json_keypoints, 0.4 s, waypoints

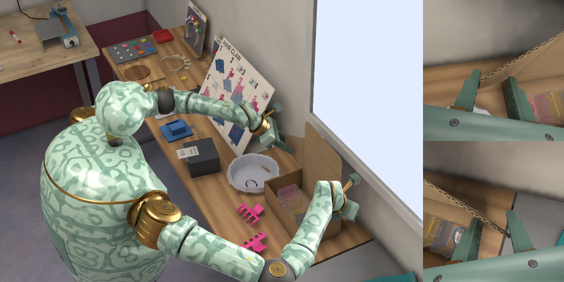R 620 -331 161, 54 20 -82, 35 -94 0, 35. L 664 9 162, 62 -33 -71, -47 -88 -1, 36. Base. Camera -261 -1221 1479, 35 68 -64, 85 -51 -8
{"right": {"points": [555.8, -355.4, 258.9, 610.8, -305.3, 160.7, 629.9, -357.2, 160.5]}, "left": {"points": [589.5, 48.1, 247.8, 650.8, -15.6, 162.0, 677.2, 33.4, 162.6]}, "base": [0.0, 0.0, 0.000]}

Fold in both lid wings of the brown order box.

{"right": {"points": [535.7, -318.3, 258.4, 603.1, -290.2, 160.1, 604.8, -339.7, 159.6]}, "left": {"points": [560.6, 9.2, 247.7, 639.8, -27.8, 161.9, 648.1, 20.5, 162.8]}}
